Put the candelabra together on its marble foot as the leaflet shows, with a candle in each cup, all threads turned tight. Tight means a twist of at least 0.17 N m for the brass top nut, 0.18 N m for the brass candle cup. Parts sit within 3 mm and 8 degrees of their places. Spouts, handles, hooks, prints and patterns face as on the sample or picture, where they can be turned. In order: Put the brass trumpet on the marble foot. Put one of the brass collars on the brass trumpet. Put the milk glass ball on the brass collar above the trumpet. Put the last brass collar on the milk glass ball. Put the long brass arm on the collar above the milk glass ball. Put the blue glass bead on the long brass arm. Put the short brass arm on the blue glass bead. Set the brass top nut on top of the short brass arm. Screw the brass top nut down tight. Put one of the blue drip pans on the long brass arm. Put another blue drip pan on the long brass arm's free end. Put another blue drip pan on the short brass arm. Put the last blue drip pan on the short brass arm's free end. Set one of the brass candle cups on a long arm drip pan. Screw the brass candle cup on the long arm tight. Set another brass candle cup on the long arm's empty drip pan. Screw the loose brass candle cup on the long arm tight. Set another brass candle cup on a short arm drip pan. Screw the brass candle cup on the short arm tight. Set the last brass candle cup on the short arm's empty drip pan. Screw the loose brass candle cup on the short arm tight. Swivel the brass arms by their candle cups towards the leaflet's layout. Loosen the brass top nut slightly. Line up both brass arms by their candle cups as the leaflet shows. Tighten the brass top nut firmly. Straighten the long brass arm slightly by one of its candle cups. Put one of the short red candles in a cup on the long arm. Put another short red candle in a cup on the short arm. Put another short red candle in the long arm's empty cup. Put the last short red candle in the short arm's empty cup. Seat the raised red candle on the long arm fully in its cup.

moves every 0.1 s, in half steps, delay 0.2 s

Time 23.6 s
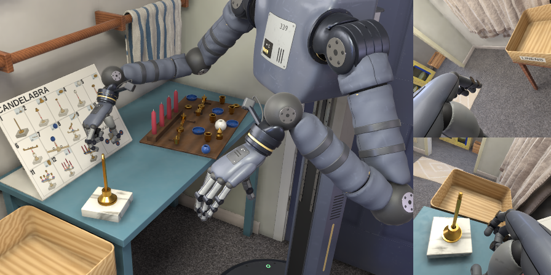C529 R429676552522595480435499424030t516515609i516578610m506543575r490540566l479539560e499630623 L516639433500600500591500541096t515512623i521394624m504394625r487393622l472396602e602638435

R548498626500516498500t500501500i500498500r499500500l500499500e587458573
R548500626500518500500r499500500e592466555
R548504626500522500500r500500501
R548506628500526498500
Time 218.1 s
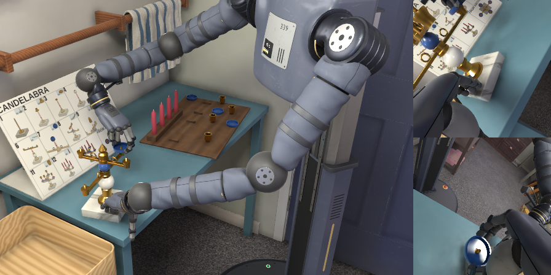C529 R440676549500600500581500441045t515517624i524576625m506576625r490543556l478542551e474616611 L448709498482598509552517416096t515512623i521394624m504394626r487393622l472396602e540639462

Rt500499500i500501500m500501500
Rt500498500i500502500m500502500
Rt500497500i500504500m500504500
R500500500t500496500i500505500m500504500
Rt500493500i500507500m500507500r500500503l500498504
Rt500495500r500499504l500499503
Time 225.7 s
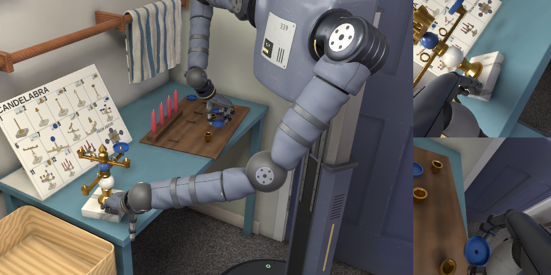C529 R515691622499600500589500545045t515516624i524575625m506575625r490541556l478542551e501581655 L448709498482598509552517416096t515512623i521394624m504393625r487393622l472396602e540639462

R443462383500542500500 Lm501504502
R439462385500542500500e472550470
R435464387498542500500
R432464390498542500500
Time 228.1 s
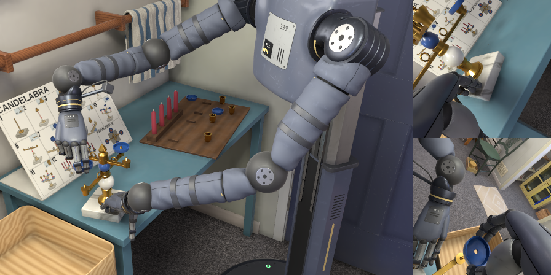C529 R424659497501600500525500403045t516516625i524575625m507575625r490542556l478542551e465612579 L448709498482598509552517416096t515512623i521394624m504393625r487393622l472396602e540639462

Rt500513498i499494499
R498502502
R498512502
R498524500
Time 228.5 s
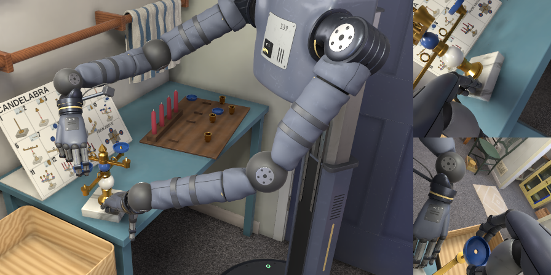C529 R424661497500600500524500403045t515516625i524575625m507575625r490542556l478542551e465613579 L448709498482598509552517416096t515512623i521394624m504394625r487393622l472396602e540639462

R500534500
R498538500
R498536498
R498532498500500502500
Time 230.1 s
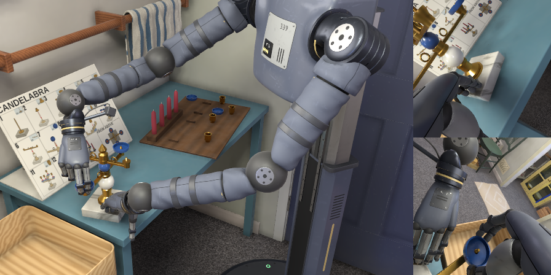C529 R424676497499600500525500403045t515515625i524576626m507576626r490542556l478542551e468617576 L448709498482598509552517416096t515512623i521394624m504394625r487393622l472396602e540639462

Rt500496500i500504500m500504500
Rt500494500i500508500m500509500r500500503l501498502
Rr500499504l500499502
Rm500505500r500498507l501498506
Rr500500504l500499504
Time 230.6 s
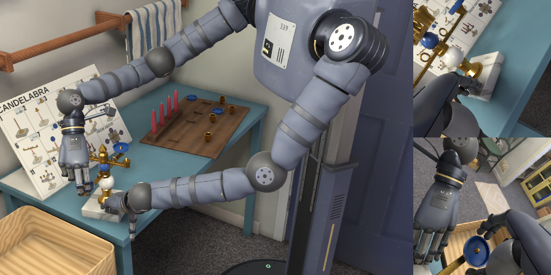C529 R424676497499600500525500403059t515509625i524583626m507584626r490542557l479541552e468617576 L448709498482598509552517416096t515512623i521394624m504394625r487393622l472396602e540639462

Rr500500504
Rr500500502l500500502 Lm501504500
R500496500r500500502
R500486500r500500502l500500502
R500474500r500499501
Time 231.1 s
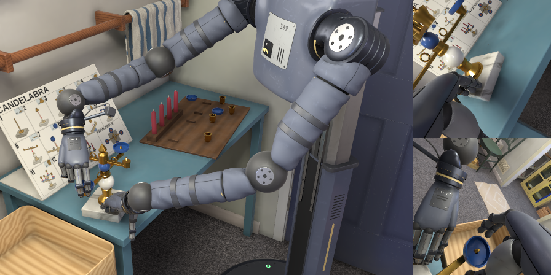C529 R424676497499600500524500403064t515507625i524586626m507586626r490541564l478540557e468617576 L448709498482598509552517416096t515512623i521394624m504394625r487393622l472396602e540639462

R502454502500502500500r500499501e488484521
R507438511500508500500l501500501 Li499501500m500504501
R520428528500524498500 Lm500504502
R536428547500540498500 Li499501501
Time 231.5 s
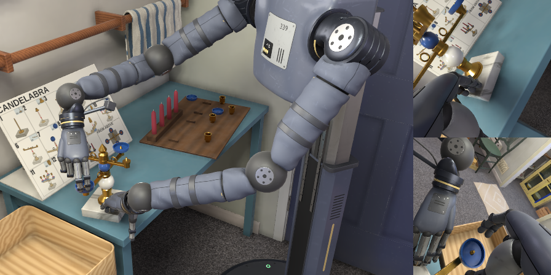C529 R424670497499600500524500403064t515507625i524586626m507586626r490540566l478540559e467615578 L448709498483598509552517416096t515512623i521394624m504394625r487393622l472396602e540639462

R549448566500552500500
R558470577500562500500 Li501500500
R564492579500566498500
R564506577498568498500
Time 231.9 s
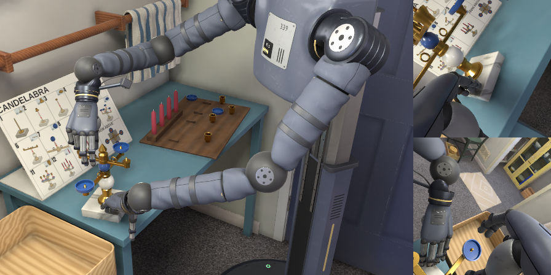C529 R429656505499600501502501400064t515507625i524586626m507586626r490540566l479539560e469614599 L448709498482598509552517416096t515512623i521394624m504393625r487393622l472396602e540639462

R562516577498568498500
R562522577500568498500
R562526579500568498500
R560528579500568500500
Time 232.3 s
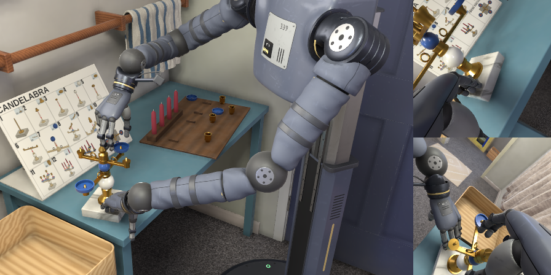C529 R445656525499600500447500415064t515507625i524586626m507586626r490540566l479539560e481616622 L448709498482598509552517416096t515512623i522394624m504394626r487393622l472396602e540639462

R556528581502568500500 Lm501503501
R554528582502570498500
R552530584500570498500
R550532584500568498500
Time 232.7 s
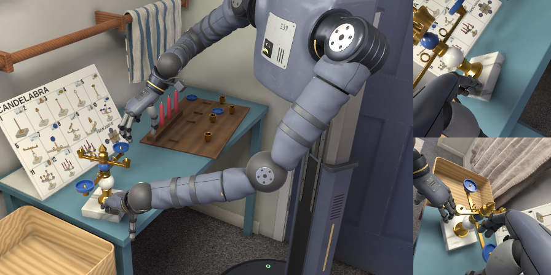C529 R458661543499600500412500452064t515507625i524586626m507586626r490540566l479539560e495618634 L448709498482598509552517416096t515512623i522394624m504394626r487393622l472396602e540639462

R547532588502568498500 Lm501504500
R545532590502570498500
R543532590502570498500
R541532591502570498500e547494518
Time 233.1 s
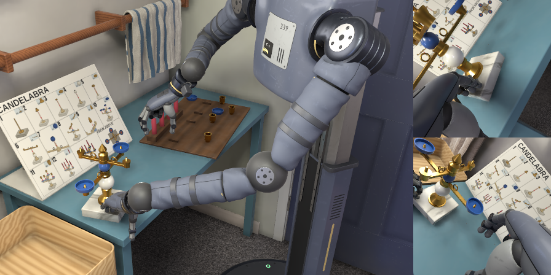C529 R468667559500600499400500496064t515507625i524586626m507586626r490540566l479539560e508618642 L448709498482598509552517416096t515512623i522394624m504394626r487393622l472396602e540639462

R539532593502570498500e545490520
R537534595504570498500e545488520
R535534595502568498500
R533532597502568498500 Li499500500
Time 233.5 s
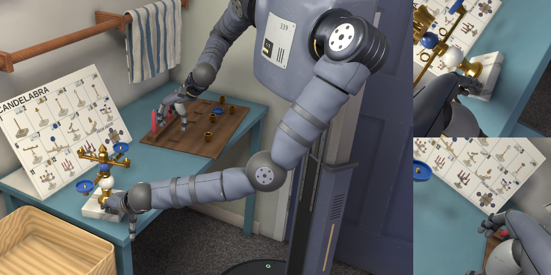C529 R479673582500600499415500552064t515507625i524586626m507586626r490540566l479539560e519616647 L448709498482598509552517416096t515512623i522394624m504394625r487393622l472396602e540639462

R530532599502570498500
R528530599502570498500 Lm500503501
R528532603502570498500 Lm500503502
R530532607500568498500e553480512
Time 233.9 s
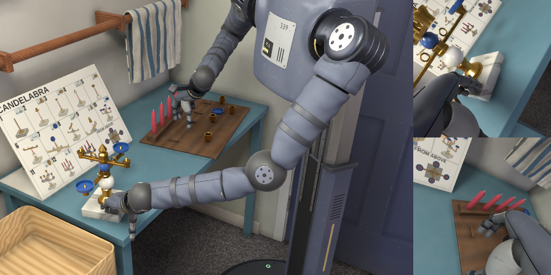C529 R486680603500600499452500588064t515507625i524586626m507586626r490540566l479539560e530612652 L448709498482598509552517416096t515512623i521394624m504394625r487393622l472396602e539639462

R533532613500566500500e557476511
R537534619502564500500e562480505
R538534623502558500500e581502486
R540532624502550500500e595528465
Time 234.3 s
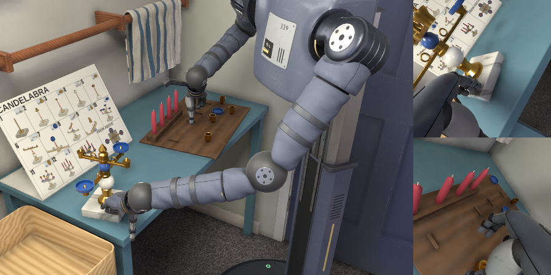C529 R493687627500600499503501600064t515507625i524586626m507586626r490540566l479539560e542607654 L448709498482598509552517416096t515512623i521394624m504393626r487393622l472396602e540639462

R545532622502542498500e588538455
R549532620500536498500e561530461 Lm501503500
R549532620500528500500e543524467
R549532618502520500500
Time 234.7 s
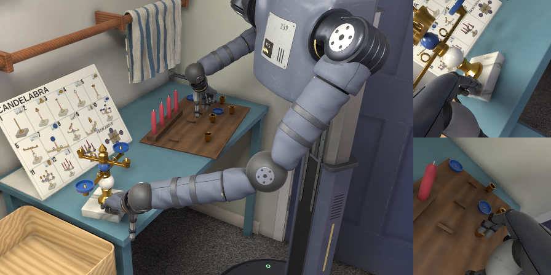C529 R502694654500600499542500591064t515507625i524586626m507586626r490540566l479539560e561611648 L448709498482598509552517416096t515512623i521394624m504394626r487393622l472396602e540639462

R546530604502512500500
R537524587502508500500
R525516562e500506494
R515508539e503516486
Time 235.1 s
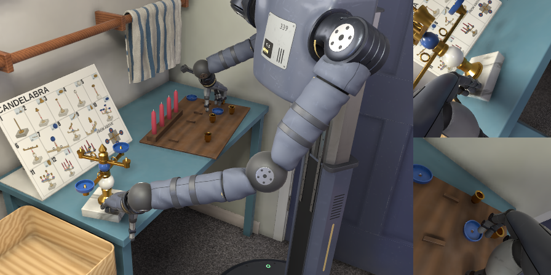C529 R513701680500600499557501582064t515507625i524586626m507586626r490540566l479539560e567613644 L448709498482598509552517416096t515512623i521394624m504394625r487393622l472396602e540639462

R507504517e503514488
R502502502
hold
hold
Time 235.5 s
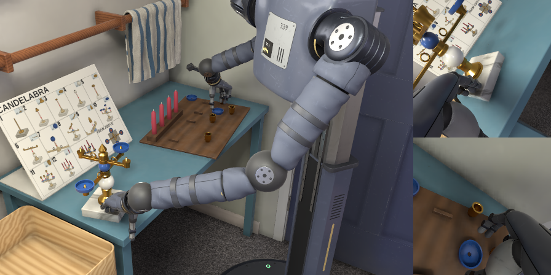C529 R518704690500600499558500581064t515507625i524586626m507586626r490540566l479539560e568615643 L448709498482598509552517416096t515512623i521394624m504394625r487393622l472396602e540639462

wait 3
Lm500504501
hold
hold
R498508498
R498518498
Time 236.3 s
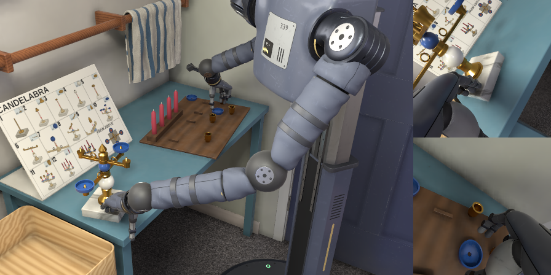C529 R518704690500600500558500581064t515507625i524586626m507586626r490540566l479539560e568615643 L448709498482598509552517416096t515512623i521394624m504394625r487393622l472396602e540639462

R500526500
R502530500
R500524498
R500514498
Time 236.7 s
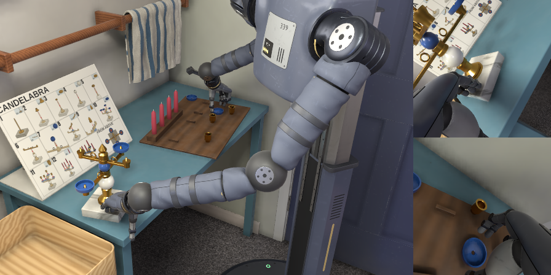C529 R518708690500600500558500581064t515507625i524586626m507586626r490540566l479539560e566617642 L448709498482598509552517416096t515512623i521394624m504394625r487393622l472396602e540639462

R500506500
hold
R498500500
Lm501503502
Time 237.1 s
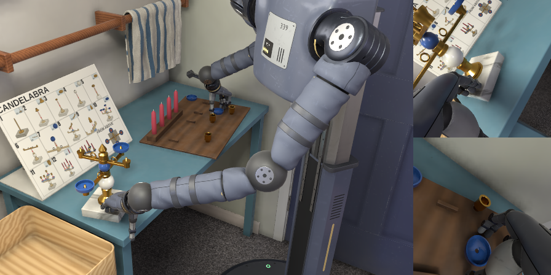C529 R518711690500600500558500581064t515507625i524586626m507586626r490540566l479539560e565619641 L448709498482598509552517416096t515512623i521394624m504394625r487393622l472396602e540639462

Rt500503500i499497500m500495500
Rt500504500
Rt500504500i500497500m500495500
Rt500504500i500496500m500494500 Lm501503500
Rt500504500i500496500m500494500
R500500500500502500500t500504500i500496500m500494500
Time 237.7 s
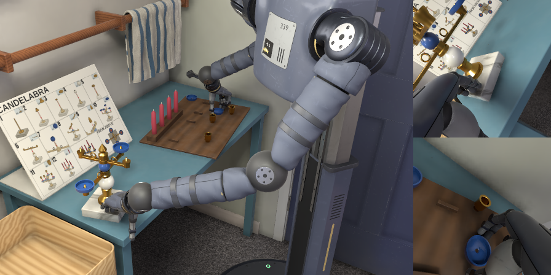C529 R518711690500600500558500581058t515510625i523583626m507582626r490540566l479539560e565619641 L448709498482598509552517416096t515512623i521394624m504394626r487393622l472396602e540639462

Rt500504500i500495500m500494500
Rt500499500i500495500m500499500
Ri500494499m500499499
R500500498500498500500i500494500 Lm500504501
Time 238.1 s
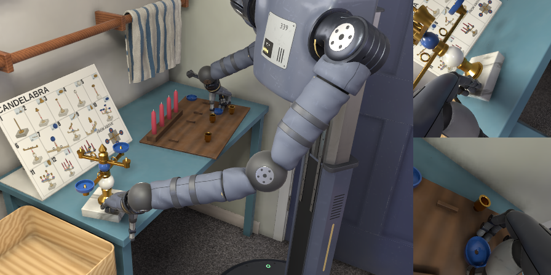C529 R518711690500600500559500581049t515514625i524579626m507576626r490540566l479539560e565619641 L448709498482598509552517416096t515512623i521394624m504393625r487393622l472396602e540639462

Rt500503499i500499499m500498499
R500500500t500509499i500498499m500496499r500500499l500500499
R498498500t501513499i499496499m500494499r500500497l500500497
R498490500t501513499i499494500
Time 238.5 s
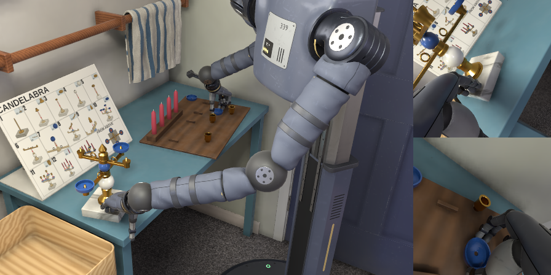C529 R518711689500600500558500581048t515511625i524573626m507575625r490540566l479539560e565619641 L448709498482598509552517416096t515512623i521394624m504394625r487393622l472396602e540639462

R498478500m500493499r500500497l501500497
R496462496500498500500i499493499r500500497
R489448489500494500500l501501498
R468436469500486500500r500500497l500500498e522490498
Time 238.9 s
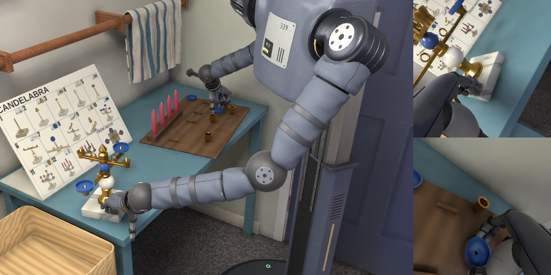C529 R517709690500600500558500581045t515514624i524574626m507575625r490540563l479540557e566618641 L448709498482598509552517416096t515512623i521394624m504394625r487393622l472396602e540639462

R448430448500476500500e522510482
R431434432500466498500i500494499r500501497l500500498e509512487
R418442421500458500500e495518488
R408452415500456500500e480518494 Lm501503500
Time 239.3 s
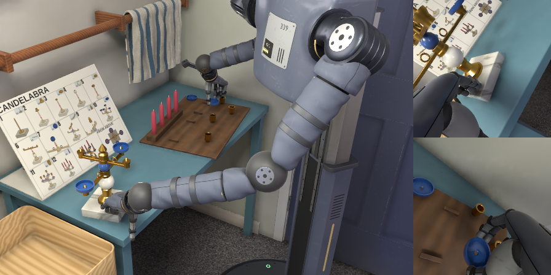C529 R511695683500600500549500587045t515514624i523573626m507574626r490540559l479540554e571616640 L448709498482598509552517416096t515512623i521394624m504394625r487393622l472396602e540639462

R409462413500456500500r499501498l500501499e465510509
R407468412500454500500e454502520
R409472411498454500500e446502524
R411472407498454500500m499493498r500502499l500501499e438504521
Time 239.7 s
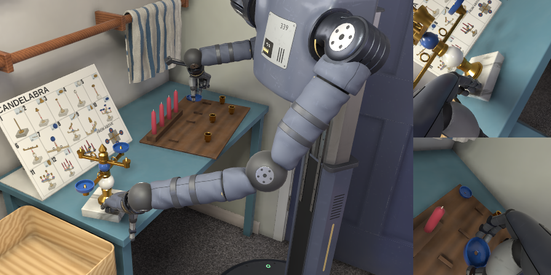C529 R492684665500600501518499598045t515514624i524573626m507574626r490541557l479540552e566619640 L448709498482598509552517416096t515512623i521394624m504393625r487393622l472396602e540639462

R413474405500454500500e432504519 Lm501503501
R417474401500454500500e429504514
R424474398498452500500e425504510 Li501501501m501504502
R428474394498452500500e423504506 Li501500501
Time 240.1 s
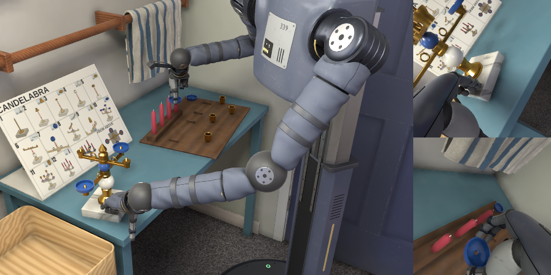C529 R472678644500600501483499599045t515514624i524573626m506574625r490543556l478542551e553620645 L448709498483598509552517416096t515512623i521394624m504393625r487393622l472396602e540639462

R430474392498454500500e418504500
R432474390498454500500e416506493
R435474389498452502500e417508485 Li500499500
R439474387498452502500
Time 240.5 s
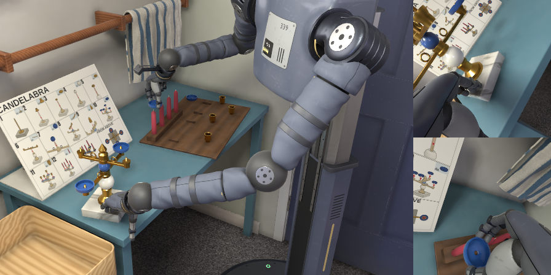C529 R458673624501600501453500588045t515514624i524573626m506574625r490543556l478542551e535621646 L448709498482598509552517416096t515512623i521395624m504394626r487393622l472396602e540639462

R441472385498454500500
R441474385498454500500 Lm500503500
R443474383498452500500
R445474381498452500500
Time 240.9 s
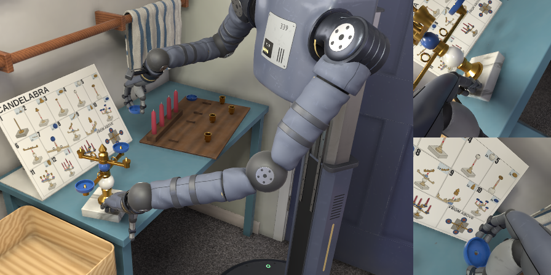C529 R442666596500600501422500563045t515514624i524573626m506574625r490543556l478542551e516623640 L448709498482598509552517416096t515512623i521394624m504394626r487393622l472396602e540639462

R447474380498454500500
R449474380498454500500
R449474378498452500500
R451474378498452500500
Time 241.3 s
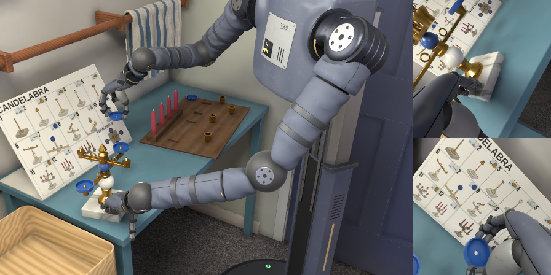C529 R430660571500600501405500531045t515514624i524573626m506574625r490543556l478542551e500628628 L448709498482598509552517416096t515512623i521394624m504394625r487393622l472396602e540639462

R453476380496454500500
R460478391496460500500 Li499500500
R467480407498466502500e456488442
R475486434498476502500
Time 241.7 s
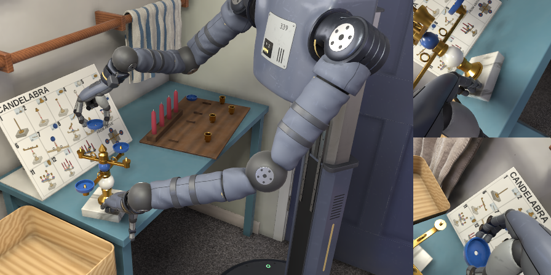C529 R420654545500600501400501496045t515514624i524573626m506574625r490543556l478542551e486628611 L448709498482598509552517416096t515512623i521394624m504394625r487393622l472396602e540639462

R485492459498484500500
R494498479 Lm500503501
Li501500500
hold
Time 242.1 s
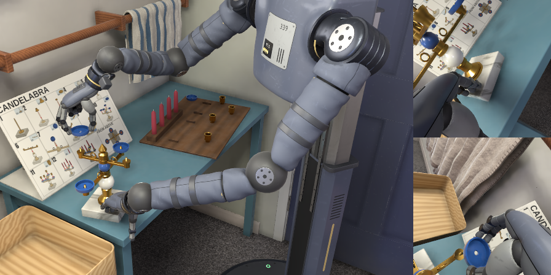C529 R414651530500600501403500476045t515514624i524573626m506574625r490543556l478542551e479626601 L448709498482598509552517416096t515512623i521394624m504393625r487393622l472396602e540639462

hold
R498512498
R498524498 Lm501503502
R498534498
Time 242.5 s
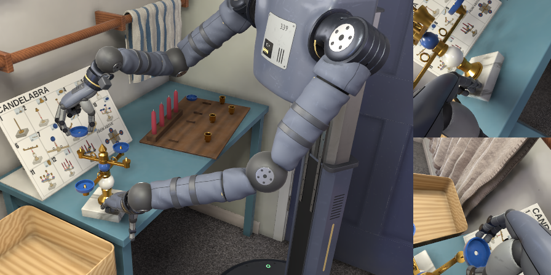C529 R414651529500600500403500475045t515514624i524573626m506574625r490543556l478542551e479626601 L448709498482598509552517416096t515512623i521394624m504393625r487393622l472396602e540639462

R498538498
R498536498
R498532500
R500528500 Lm500503500
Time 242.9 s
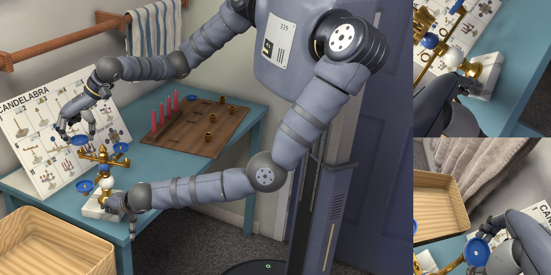C529 R414658528500600500403500475045t515514624i524573626m506574625r490543556l478542551e480628600 L448709498482598509552517416096t515512623i522394624m504394626r487393622l472396602e540639462

R500522500
R500518500
R500514500
R498508500
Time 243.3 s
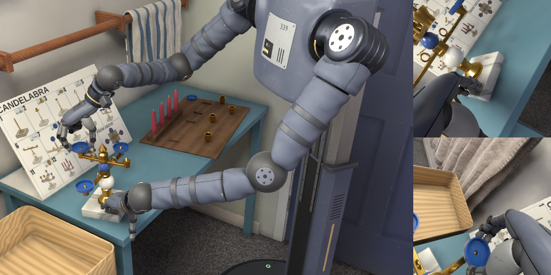C529 R414664528500600500403500476045t515514624i524573626m506574625r490543556l478542551e482630600 L448709498482598509552517416096t515512623i522394624m504394625r487393622l472396602e540639462

hold
R500500500
hold
hold
Lm501504501
